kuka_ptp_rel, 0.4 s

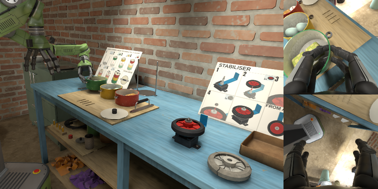R joints -13 -54 96 77 110 162 144, 369 -122 219, 2 4 -100, 93 -38 1, 126, tips 18 -74 147, 18 74 147, -18 74 147, -18 -74 147. L joints 36 -16 62 44 87 -128 21, 462 276 79, 21 -64 -74, -98 -16 -14, 0, tips 18 4 146, 18 -9 146, -18 -7 146, -18 6 146. Torso joints 745. Base. Camera 789 -1015 396, 3 95 -29, 100 -2 4

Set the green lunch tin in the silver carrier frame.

R: PTP_REL {A1 -0.01, A2 0.13, A3 0.00, A4 -0.15, A5 -0.01, A6 0.00, A7 0.01}
L: PTP_REL {A1 -1.34, A2 -6.06, A3 10.73, A4 3.24, A5 2.30, A6 0.00, A7 11.87}
L: SET_thumb({thumb_x 0.0, thumb_y -5.0, thumb_z -6.0})
L: SET_index({index_x 0.0, index_y 7.0, index_z -10.0})
L: SET_middle({middle_x 0.0, middle_y 7.1, middle_z -9.1})
L: SET_ring({ring_x 0.0, ring_y -6.1, ring_z -10.0})
